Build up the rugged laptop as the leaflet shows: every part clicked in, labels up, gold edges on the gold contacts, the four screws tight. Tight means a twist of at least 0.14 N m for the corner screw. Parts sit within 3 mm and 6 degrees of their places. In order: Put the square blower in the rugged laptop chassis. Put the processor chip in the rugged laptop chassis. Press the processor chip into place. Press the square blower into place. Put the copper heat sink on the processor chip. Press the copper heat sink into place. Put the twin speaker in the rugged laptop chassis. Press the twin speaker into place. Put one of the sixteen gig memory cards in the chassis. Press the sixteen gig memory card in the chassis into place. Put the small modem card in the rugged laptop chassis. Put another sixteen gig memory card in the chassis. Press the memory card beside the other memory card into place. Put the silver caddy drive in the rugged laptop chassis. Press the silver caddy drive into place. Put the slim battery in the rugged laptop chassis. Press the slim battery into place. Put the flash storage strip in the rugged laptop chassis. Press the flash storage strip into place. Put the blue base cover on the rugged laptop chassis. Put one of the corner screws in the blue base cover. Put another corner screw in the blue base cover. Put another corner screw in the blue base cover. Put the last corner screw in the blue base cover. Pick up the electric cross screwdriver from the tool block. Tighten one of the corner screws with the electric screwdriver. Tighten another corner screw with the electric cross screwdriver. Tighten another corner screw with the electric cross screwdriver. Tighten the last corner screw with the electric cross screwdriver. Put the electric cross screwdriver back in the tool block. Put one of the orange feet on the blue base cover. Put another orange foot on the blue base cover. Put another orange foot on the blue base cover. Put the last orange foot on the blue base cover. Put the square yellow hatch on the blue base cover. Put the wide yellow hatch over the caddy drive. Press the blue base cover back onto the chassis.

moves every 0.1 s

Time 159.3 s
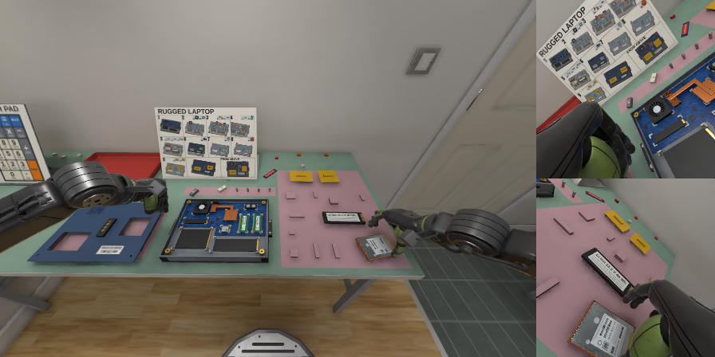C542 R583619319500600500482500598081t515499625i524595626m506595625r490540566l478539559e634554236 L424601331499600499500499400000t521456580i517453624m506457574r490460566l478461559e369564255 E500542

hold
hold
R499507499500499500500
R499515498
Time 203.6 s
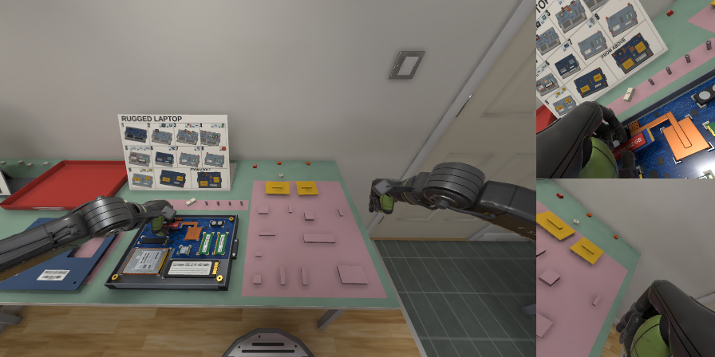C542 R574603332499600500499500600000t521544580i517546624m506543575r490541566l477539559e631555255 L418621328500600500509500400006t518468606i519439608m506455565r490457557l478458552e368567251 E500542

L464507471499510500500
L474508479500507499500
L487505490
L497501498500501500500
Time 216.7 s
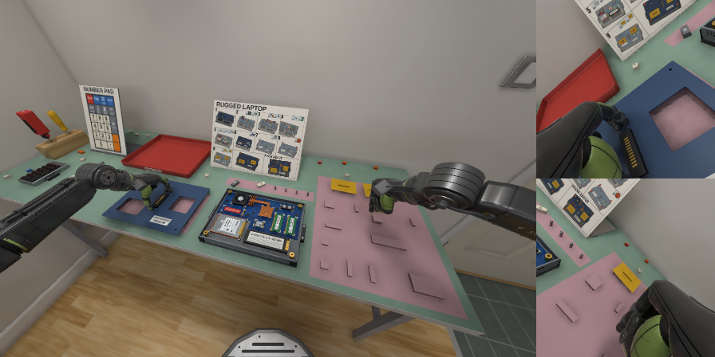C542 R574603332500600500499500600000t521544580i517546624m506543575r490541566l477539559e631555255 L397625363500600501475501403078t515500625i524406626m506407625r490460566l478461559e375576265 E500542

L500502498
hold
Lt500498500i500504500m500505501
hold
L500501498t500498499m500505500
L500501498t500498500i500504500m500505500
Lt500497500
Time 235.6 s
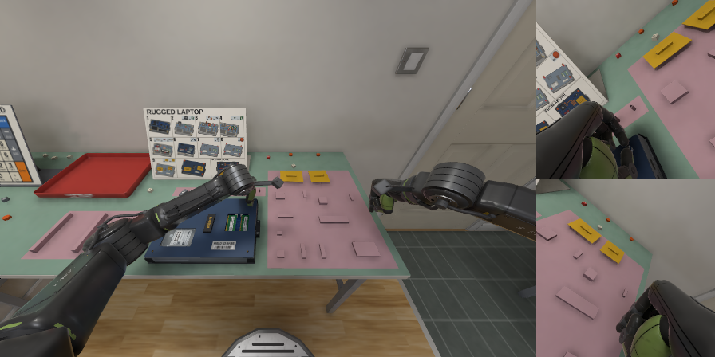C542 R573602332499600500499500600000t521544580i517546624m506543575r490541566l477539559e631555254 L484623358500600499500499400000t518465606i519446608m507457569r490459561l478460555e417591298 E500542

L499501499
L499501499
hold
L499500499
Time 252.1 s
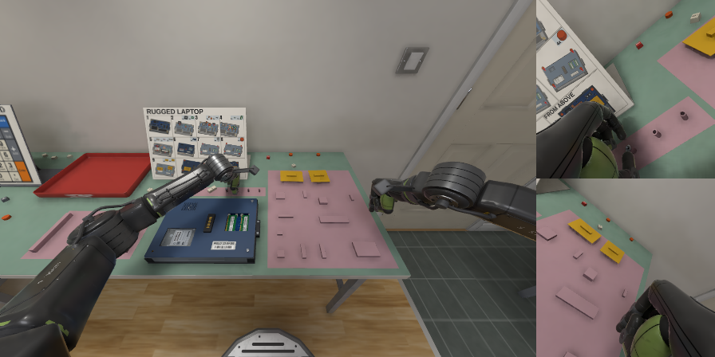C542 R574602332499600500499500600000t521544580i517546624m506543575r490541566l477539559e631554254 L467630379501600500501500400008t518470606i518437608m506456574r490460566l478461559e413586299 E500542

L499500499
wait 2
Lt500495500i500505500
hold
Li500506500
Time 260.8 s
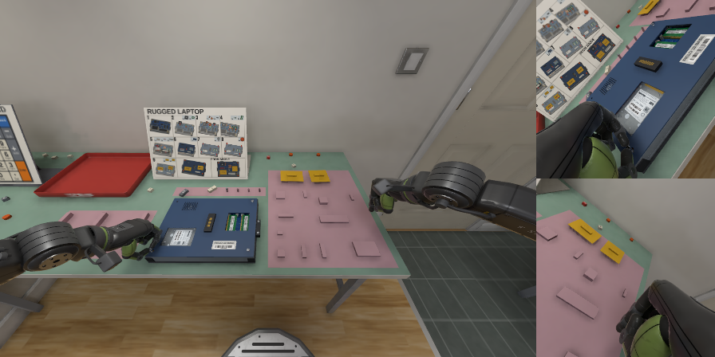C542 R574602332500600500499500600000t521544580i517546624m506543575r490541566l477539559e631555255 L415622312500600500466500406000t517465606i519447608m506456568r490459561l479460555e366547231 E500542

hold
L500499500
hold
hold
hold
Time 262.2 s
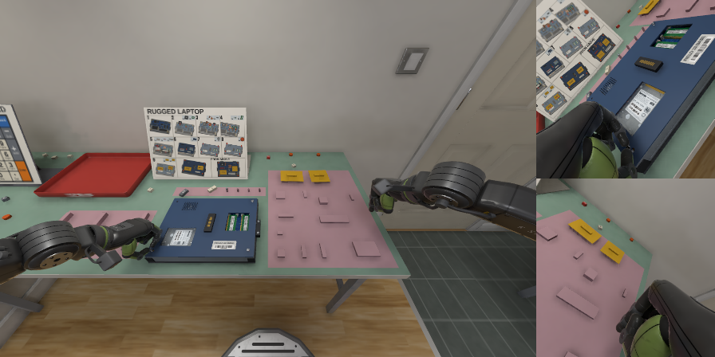C542 R574602332500600500499500600000t521544580i517546624m506543575r490541566l477539559e631555255 L415622312500600500466500406000t517465607i519447608m506456568r490459561l479460555e366547231 E500542

L500501500
L500502500
L500499500
hold
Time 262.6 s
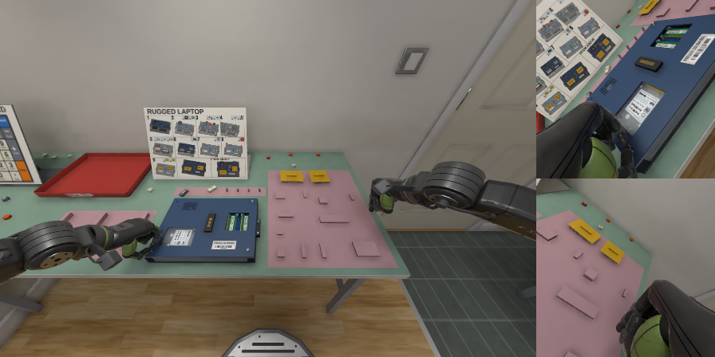C542 R574602332500600500499500600000t521544580i517546624m506543575r490541566l477539559e631555255 L415622312500600500466500406000t517465606i519447608m506456568r490459561l479460555e365548231 E500542

hold
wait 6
L500499499
L499499498
hold
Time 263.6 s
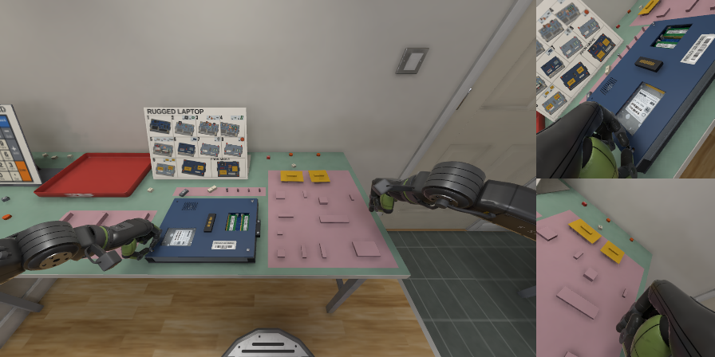C542 R574602332500600500499500600000t521544580i517546624m506543575r490541566l477539559e631555255 L415622312500600500466500406000t517465607i519447608m506456568r490459561l479460555e366547231 E500542

L500500499
L500501499
L500502499
L500499500
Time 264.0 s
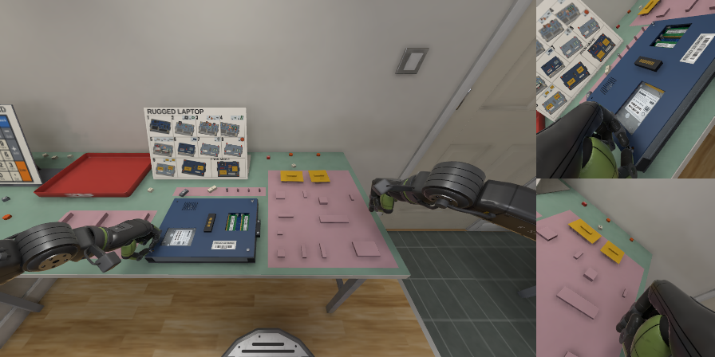C542 R574602332500600500499500600000t521544580i517546624m506543575r490541566l477539559e631555255 L415622312500600500466500406000t517465606i519447608m506456568r490459561l479460555e366547231 E500542

L500499500
hold
hold
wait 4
L500498499
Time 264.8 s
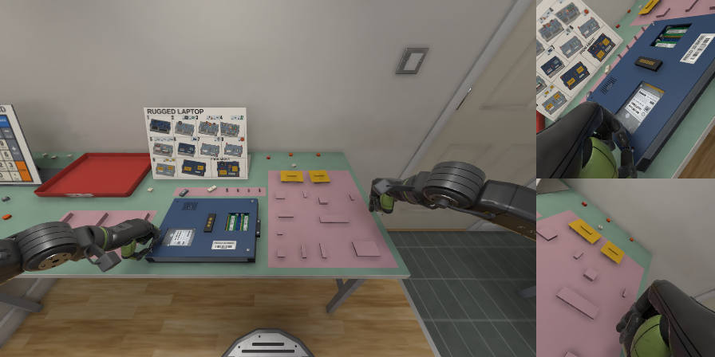C542 R574602332500600500499500600000t521544580i517546624m506543575r490541566l477539559e631555255 L415622312500600500466500406000t517465607i519447608m506456568r490459561l479460555e366547231 E500542

L501498499
L502499500
L502500500
L501501500
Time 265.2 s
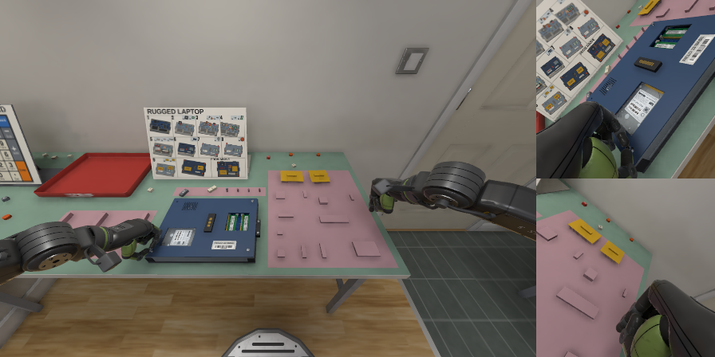C542 R574602332500600500499500600000t521544580i517546624m506543575r490541566l477539559e631555255 L415622312500600500466500406000t517465607i519447608m506456568r490459561l479460555e366547231 E500542

hold
L500501500
L500499500
hold
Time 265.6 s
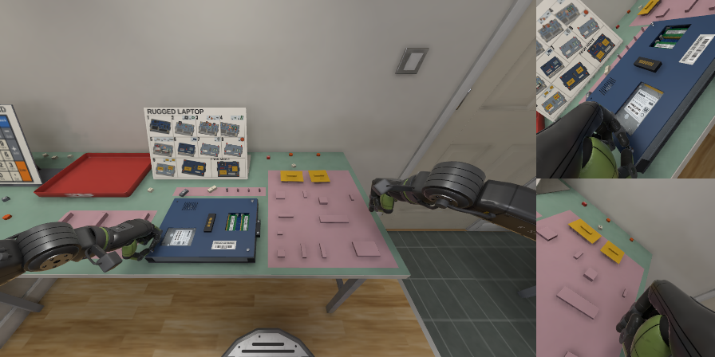C542 R574602332500600500499500600000t521544580i517546624m506543575r490541566l477539559e631555255 L415622312500600500466500406000t517465607i519447608m506456568r490459561l479460555e366547231 E500542

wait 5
L501499500
L500499500
L499499501
L498499501
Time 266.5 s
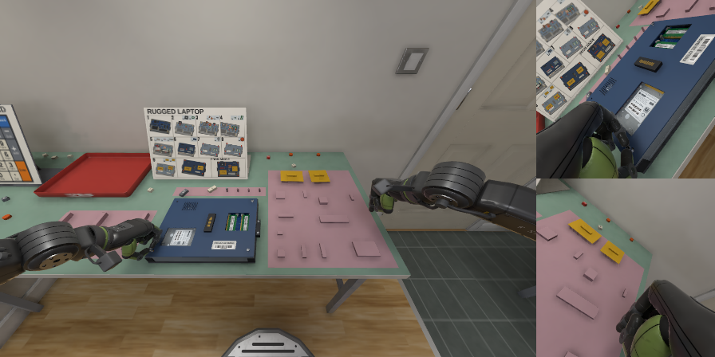C542 R574602332500600500499500600000t521544580i517546624m506543575r490541566l477539559e631555255 L415622312500600500466500406000t517465607i519447608m506456568r490459561l479460555e366547231 E500542

L499500501t501497499
L499501500
L500501500
L500501500
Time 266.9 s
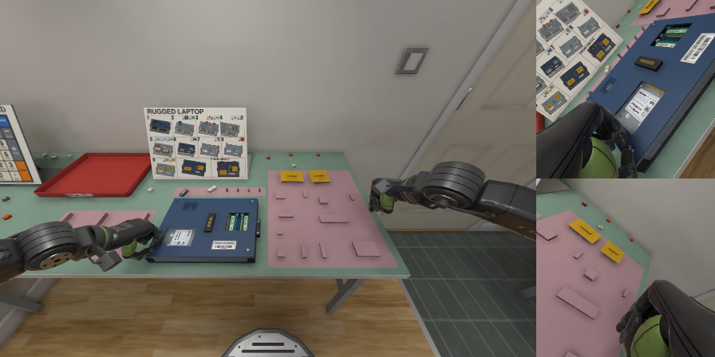C542 R574602332500600500499500600000t521544580i517546624m506543575r490541566l477539559e631555255 L415623312500600500466500406000t518465607i519447608m506456568r490459561l479460555e366547231 E500542

L500501500
L500502500
hold
L500499500
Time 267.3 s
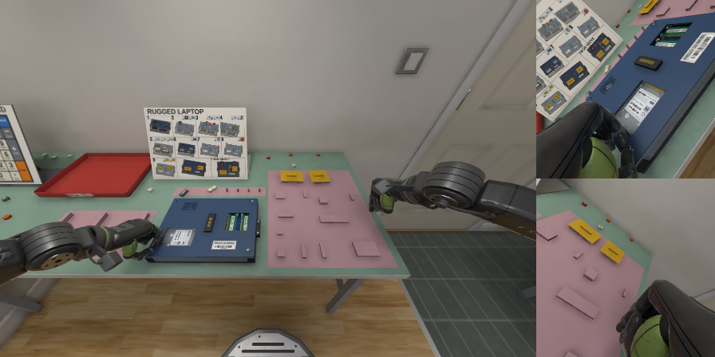C542 R574602332500600500499500600000t521544580i517546624m506543575r490541566l477539559e631555255 L415623312500600500466500406000t518465607i519447608m506456568r490459561l479460555e365548231 E500542

hold
hold
hold
hold
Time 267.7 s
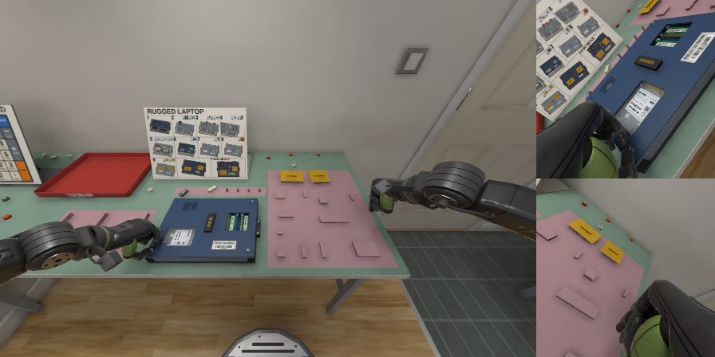C542 R574602332500600500499500600000t521544580i517546624m506543575r490541566l477539559e631555255 L415623312500600500466500406000t518465607i519447608m506456568r490459561l479460555e366548231 E500542

hold
L500499499
hold
hold
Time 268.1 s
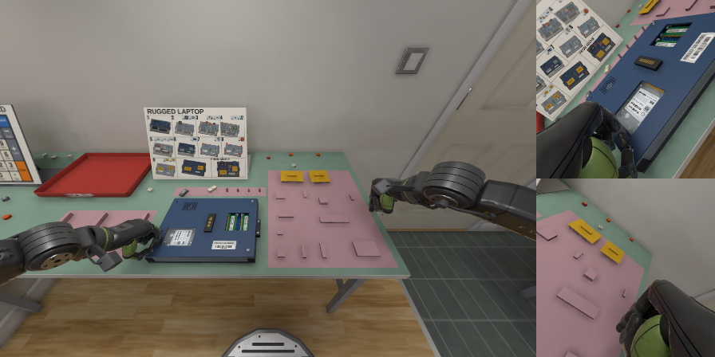C542 R574602332500600500499500600000t521544580i517546624m506543575r490541566l477539559e631555255 L415623312500600500466500406000t518465607i519447608m506456568r490459561l479460555e366547231 E500542

L500499500
hold
hold
L500500500
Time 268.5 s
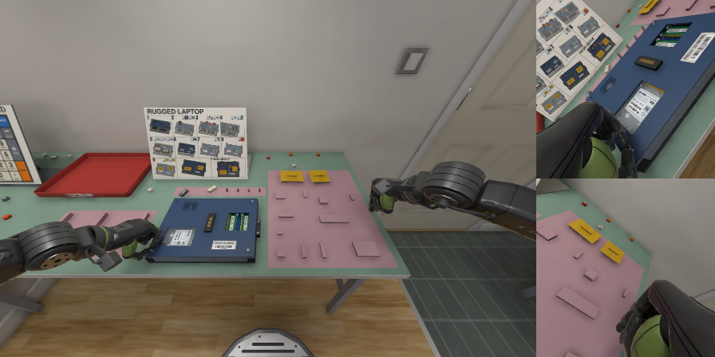C542 R574602332500600500499500600000t521544580i517546624m506543575r490541566l477539559e631555255 L415623312500600500466500406000t518465607i519447608m506456568r490459561l479460555e366547231 E500542

L500501500
hold
L500501500
L500501500
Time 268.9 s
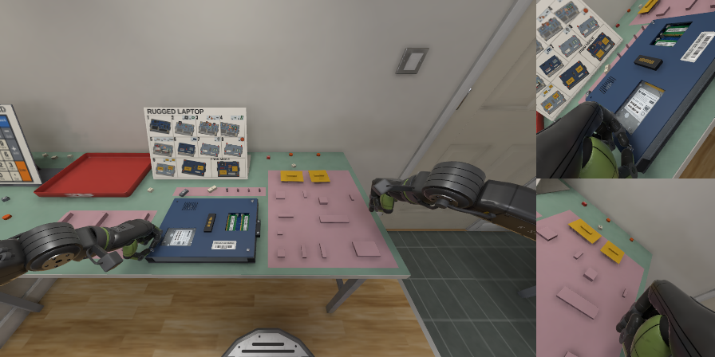C542 R574602332500600500499500600000t521544580i517546624m506543575r490541566l477539559e631555255 L415624312500600500466500406000t518465607i519447608m506456568r490459561l479460555e365548231 E500542

L500501500
L500498500
L500498499
hold
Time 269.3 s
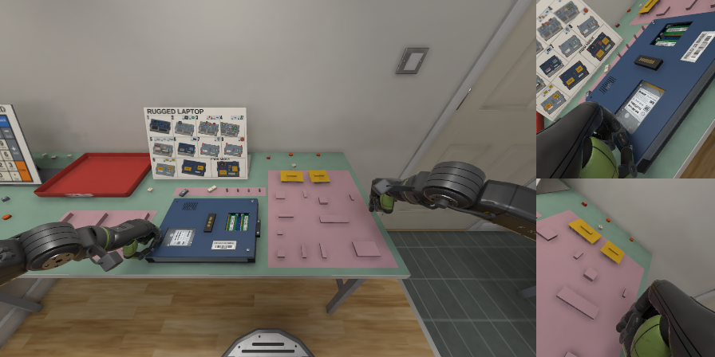C542 R574602332500600500499500600000t521544580i517546624m506543575r490541566l477539559e631555255 L415624312500600500466500406000t518463606i519447608m506456568r490459561l479460555e365548231 E500542

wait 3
Li500502499
Lt499503500i499497499m500500502r500500502l500500502
Lt499506501i499492499r500502503
Lt500507501i499490500m500500502r500502503
Lm500500502r500500502l500500502
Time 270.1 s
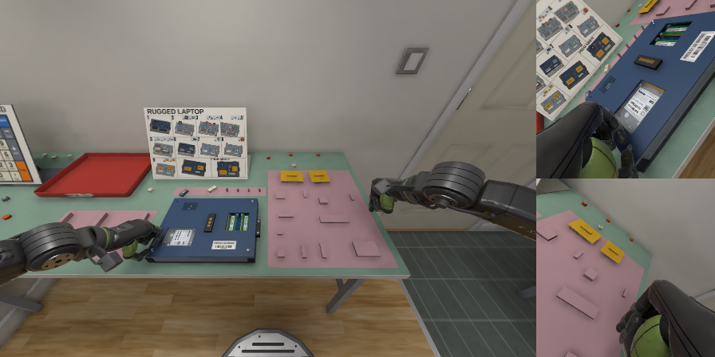C542 R574602332500600500499500600000t521544580i517546624m506543575r490541566l477539559e631555255 L415623312500600500466500406005t517468606i518440608m506456570r491461563l479460557e366548231 E500542

Lt500502500m500500502r500500502
Lm500500502
Lm500500502r500500502l500501501
Lm500500502
hold
L500497500
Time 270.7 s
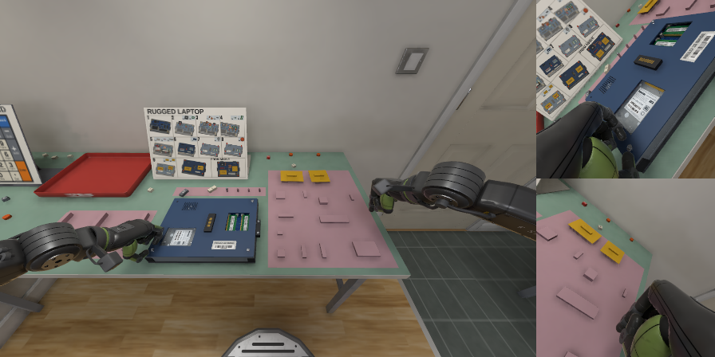C542 R574602332500600500499500600000t521544580i517546624m506543575r490541566l477539559e631555255 L415623312500600500466500406008t518470606i518436608m506457574r491460566l478461559e366548231 E500542

L500493500
L500487500
L501480500
L501481500
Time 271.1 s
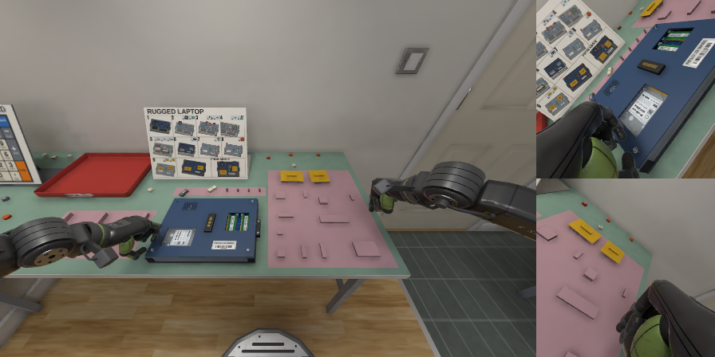C542 R574602332500600500499500600000t521544580i517546624m506543575r490541566l477539559e631555255 L415618312500600500466500406008t518470606i518436608m506457574r491460566l478461559e366546230 E500542

hold
hold
hold
hold
L512499520500497500500
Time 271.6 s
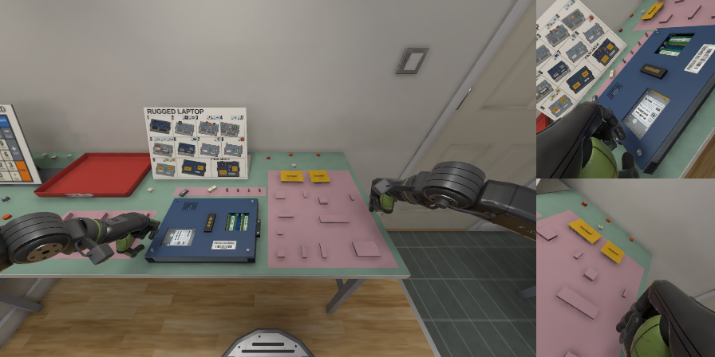C542 R574602332500600500499500600000t521544580i517546624m506543575r490541566l477539559e631555255 L415616312500600500466500406008t518470606i518436608m506457574r491460566l478461559e366545229 E500542

L524499540500494500500
L530500549500493500500
L530500549500493501500
L530500548500493501500
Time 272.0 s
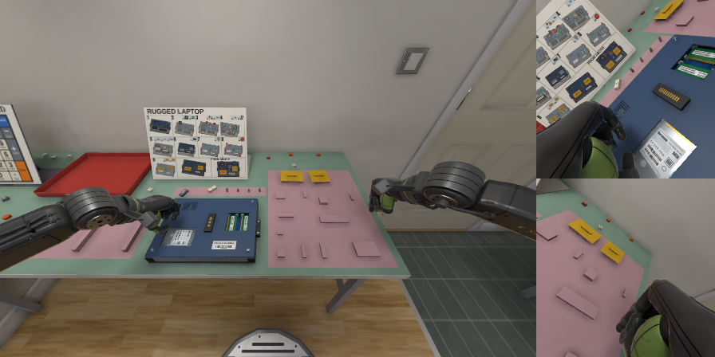C542 R574602332500600500499500600000t521544580i517546624m506543575r490541566l477539559e631554255 L426616331500600499475499403008t518470606i518436608m506457574r491460566l478461559e368567251 E500542

L530499548501493500500e527534556
L530499548501493500500e531525553
L529499548501493501500
L529500547501494501500
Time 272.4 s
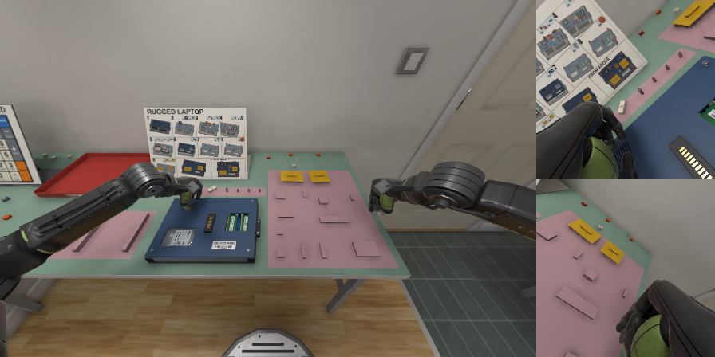C542 R574602332500600500499500600000t521544580i517546624m506543575r490541566l477539559e631555255 L439617352500600499485499401008t518470606i518436608m506457574r491460566l478461559e381579274 E500542

L529500547501494501500
L529499547501493500500
L528501545501493500500
L522512537501493501500
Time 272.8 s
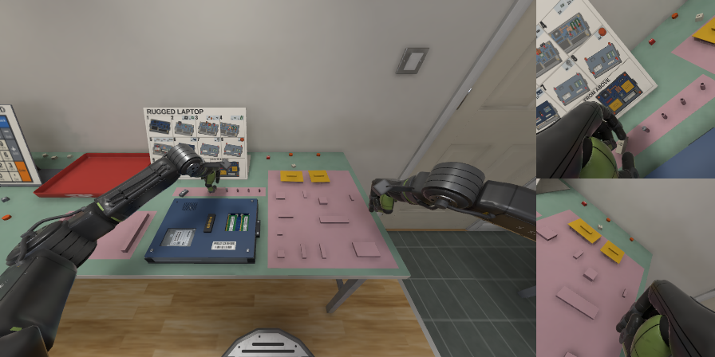C542 R574602332500600500499500600000t521544580i517546624m506543575r490541566l477539559e631555254 L451617372500600498495498400008t518470606i518436608m506457574r491460566l478461559e399583292 E500542

L516520527502494501500
L508516514
L501506504
hold
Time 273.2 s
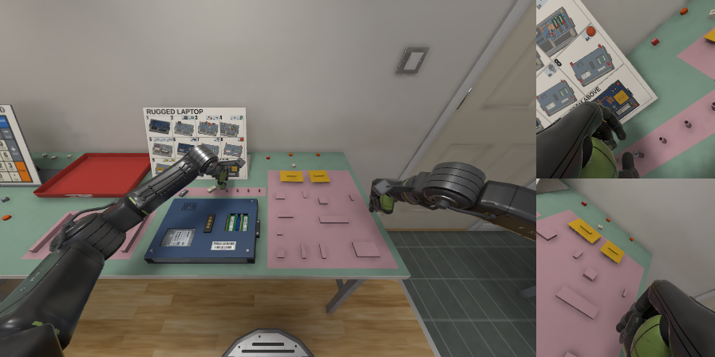C542 R573602332499600500499500600000t521544580i517546624m506543575r490541566l477539559e631554254 L456623380500600499500499400008t518470606i518436608m506457574r491460566l478461559e407585296 E500542

hold
hold
hold
hold
L498500499
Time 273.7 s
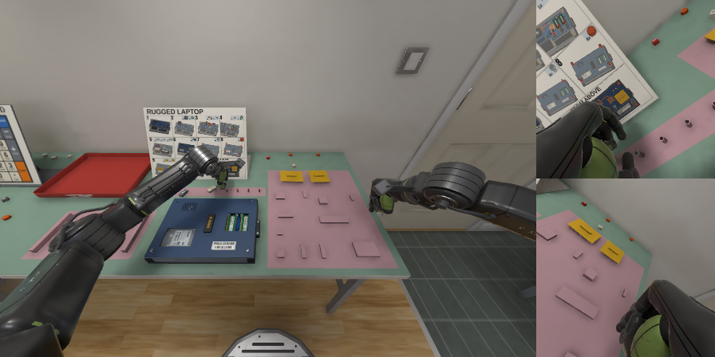C542 R574602332499600500499500600000t521544580i517546624m506543575r490541566l477539559e631554254 L456623380499600500500500400008t518470606i518436608m506457574r491460566l478461559e407585296 E500542

hold
L499499499
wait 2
L499508498
L499517498500500499500e500505498
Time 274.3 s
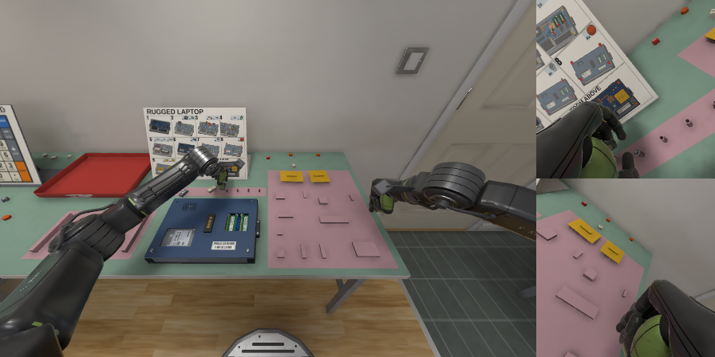C542 R574602332499600500499500600000t521544580i517546624m506543575r490541566l477539559e631555254 L455625380499600500500500400008t518470606i518436608m506457574r491460566l478461559e407586296 E500542

L499517498
L499510499
L499505499
hold
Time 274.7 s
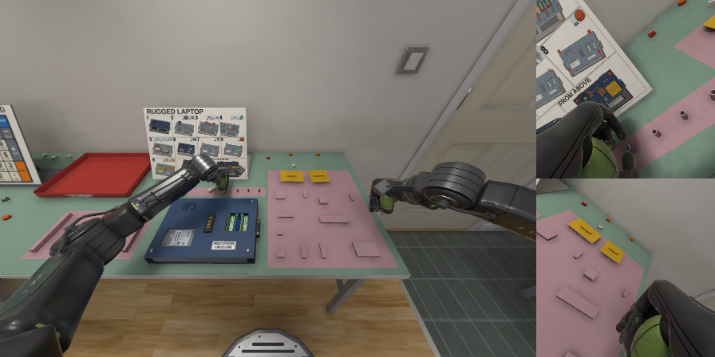C542 R574602332499600500499500600000t521544580i517546624m506543575r490541566l477539559e631554254 L455630379500600500500500400008t518470606i518436608m506457574r491460566l478461559e407587295 E500542

hold
hold
Lt500495500i501506500
hold
Li500506500
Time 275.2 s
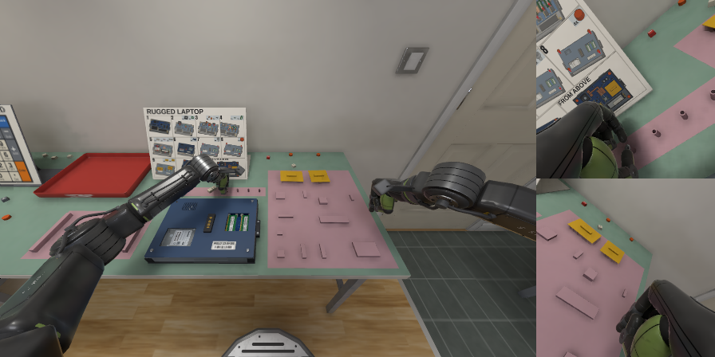C542 R574602332499600500499500600000t521544580i517546624m506543575r490541566l477539559e631554254 L455630379500600500500500400002t518466606i519441608m506457574r491460566l478461559e407587295 E500542

Lt500498500i500506500
Li501506500
Lt500503500i501506499
Lt500500499i500502498m500500499r499499499
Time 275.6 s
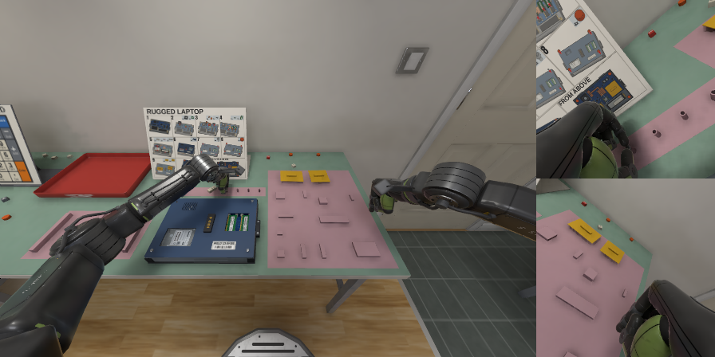C542 R574602332499600500499500600000t521544580i517546624m506543575r490541566l477539559e631555254 L455630380500600500500500400000t518466606i519447609m506457574r491460566l478461559e407587295 E500542

Li500501498m500500497r500500497l501500498
Lt500497499i500502498r500500497
Lm500500497r500500497l501500497
Lm500500497
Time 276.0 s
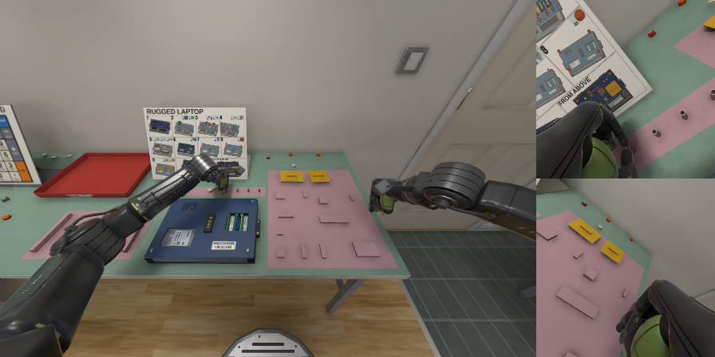C542 R574602332499600500499500600000t521544580i517546624m506543575r490541566l477539559e631555254 L455630379500600500500500400000t517465606i519446608m507456570r490460563l479461556e407587295 E500542

Lr500499498l500499498
hold
L500498499
L500495499
L500491499
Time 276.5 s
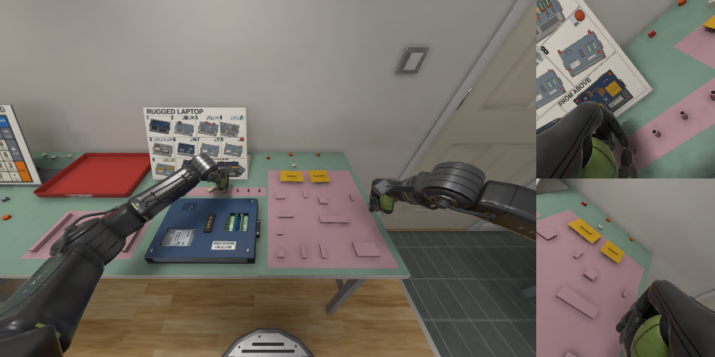C542 R574602332499600500499500600000t521544580i517546624m506543575r490541566l477539559e631554254 L455630379500600500500500400000t517465606i519447608m507456569r490459561l479460555e407587295 E500542

L499490499
L498488499
L496482498
L487482493
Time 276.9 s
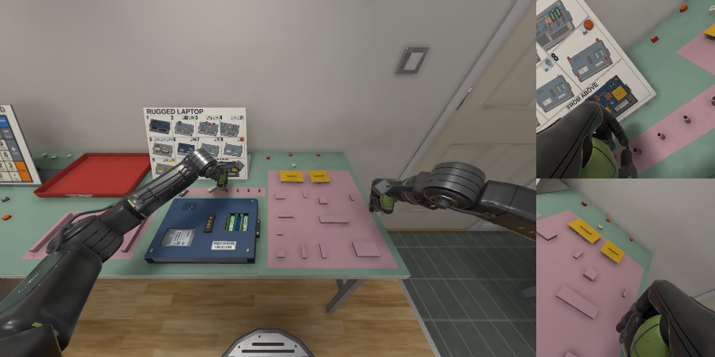C542 R574602332499600500499500600000t521544580i517546624m506543575r490541566l477539559e631554254 L455624379500600500500500400000t517465606i519447608m507456569r490459561l479460555e406585295 E500542

L473488486
L465495481
L462497480
L462498480
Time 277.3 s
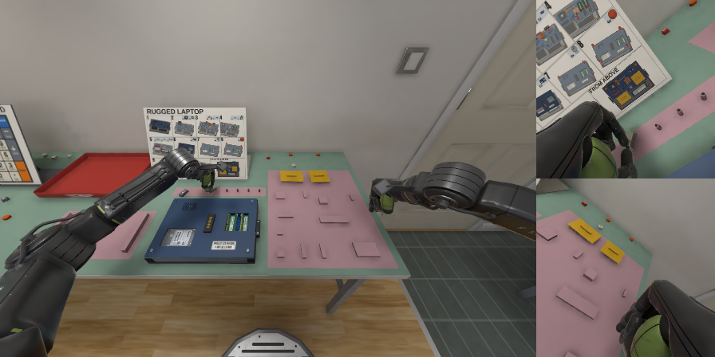C542 R574602332499600500499500600000t521544580i517546624m506543575r490541566l477539559e631555254 L442621372500600500500500400000t517465606i519447608m507456569r490459561l479460555e395584287 E500542

L463498480e471491476
L464498480
L463497480
L463497480
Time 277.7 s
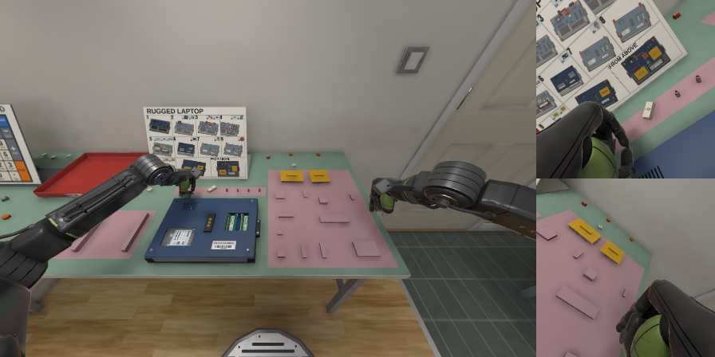C542 R574602332499600500499500600000t521544580i517546624m506543575r490541566l477539559e631554254 L426620364500600500500500400000t517465606i519447608m507456569r490459561l479460555e383580276 E500542

L464498480
L472498485
L486498493
L497499498499500500500
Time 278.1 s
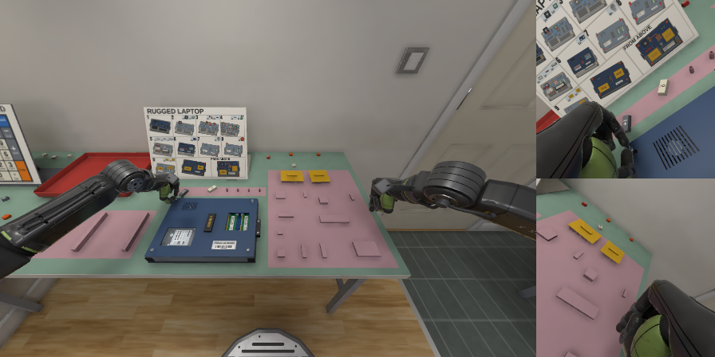C542 R574602332500600500499500600000t521544580i517546624m506543575r490541566l477539559e631554255 L415620358500600500500500400000t517465606i519447608m507456569r490459561l479460555e376576267 E500542

hold
hold
hold
L500499499
L500500499
